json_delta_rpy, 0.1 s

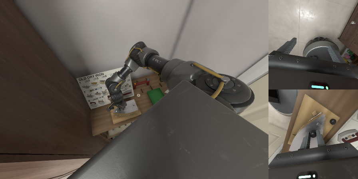R 422 -162 885, 0 0 -100, 93 38 0, 22. L -57 451 569, 0 0 -100, 93 -36 0, 110. Base. Head -40 55. Camera 106 -46 1608, 44 -37 -82, -64 -77 0

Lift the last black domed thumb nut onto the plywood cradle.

{"right": {"position": {"x": -0.1, "y": 0.0, "z": 0.5}, "rotation": {"roll": 0.0, "pitch": 0.0, "yaw": 11.9}, "grip": 0.15}}
